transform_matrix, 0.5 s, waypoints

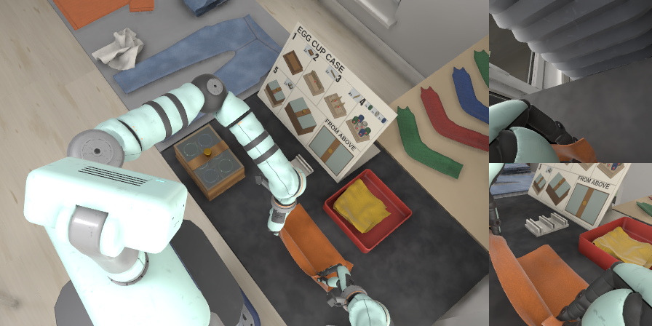R 371 -170 88, -42 46 -78, 84 52 -15, 0, tips 9 35 105, 17 40 105, 3 44 108. L 365 22 89, 25 18 -95, 72 62 30, 0, tips 10 -38 102, 18 -44 105, 3 -47 105. Base. Camera 87 -229 1228, 24 36 -90, 82 -57 0
right matrix: -0.340 0.841 -0.421 0.371 0.718 0.521 0.461 -0.170 0.607 -0.145 -0.781 0.088; gripper: 0.000; thumb: 0.009 0.035 0.105; index: 0.017 0.040 0.105; middle: 0.003 0.044 0.108
left matrix: -0.645 0.722 0.250 0.365 0.763 0.622 0.175 0.022 -0.029 0.304 -0.952 0.089; gripper: 0.000; thumb: 0.010 -0.038 0.102; index: 0.018 -0.044 0.105; middle: 0.003 -0.047 0.105
base: 0.000 0.000 0.000

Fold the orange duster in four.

right matrix: -0.291 0.854 -0.431 0.403 0.686 0.500 0.528 -0.171 0.667 -0.143 -0.732 0.075; thumb: 0.015 0.057 0.097; index: 0.016 0.027 0.099; middle: 0.004 0.034 0.102
left matrix: -0.689 0.702 0.182 0.398 0.725 0.666 0.174 0.023 0.001 0.252 -0.968 0.076; thumb: 0.015 -0.049 0.098; index: 0.017 -0.034 0.101; middle: 0.004 -0.042 0.103
